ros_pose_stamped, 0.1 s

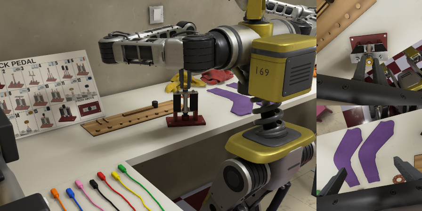R 299 -291 1052, 0 0 -100, 0 100 0, 110. L 307 55 976, 0 0 -100, -76 -65 0, 16. Base. Camera -620 805 1347, 78 -52 -36, -57 -82 -3
right_pose: {position: {x: 0.2994, y: -0.2911, z: 1.0523}, orientation: {x: 0.000, y: 1.000, z: 0.000, w: 0.000}}
right_gripper: {position: 0.1100}
left_pose: {position: {x: 0.3069, y: 0.0547, z: 0.9756}, orientation: {x: -0.908, y: 0.420, z: 0.002, w: 0.000}}
left_gripper: {position: 0.0161}
base: {forward: 0.0000, left: 0.0000, turn_left: 0.000}

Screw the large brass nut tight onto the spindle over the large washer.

right_pose: {position: {x: 0.2995, y: -0.2910, z: 1.0523}, orientation: {x: 0.000, y: 1.000, z: 0.000, w: 0.000}}
left_pose: {position: {x: 0.3063, y: 0.0555, z: 0.9746}, orientation: {x: -0.865, y: 0.502, z: 0.002, w: 0.001}}
left_gripper: {position: 0.0000}
base: {forward: 0.0001, left: 0.0000, turn_left: 0.000}
